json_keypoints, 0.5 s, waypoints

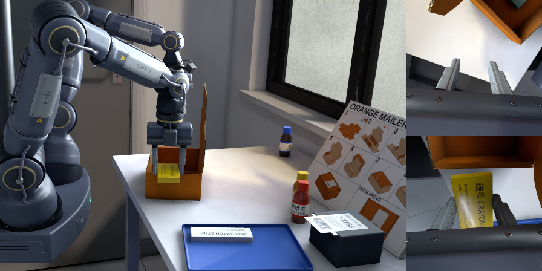R 403 -109 906, 0 0 -100, 100 2 0, 54. L 424 251 973, 8 -7 -99, -84 -54 -3, 44. Base. Camera 389 -1244 1328, 8 96 -28, 100 -7 5
{"right": {"points": [402.6, -109.2, 1025.9, 365.4, -109.6, 905.9, 439.8, -107.8, 905.9]}, "left": {"points": [415.0, 259.8, 1092.3, 397.3, 233.6, 972.1, 451.6, 268.2, 973.9]}, "base": [0.0, 0.0, 0.000]}

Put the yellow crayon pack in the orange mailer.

{"right": {"points": [419.9, 46.3, 1016.0, 384.2, 48.4, 896.0, 455.8, 45.7, 896.1]}, "left": {"points": [414.9, 260.4, 1092.2, 397.2, 234.1, 972.0, 451.5, 268.7, 973.7]}, "base": [0.0, -0.2, 0.000]}
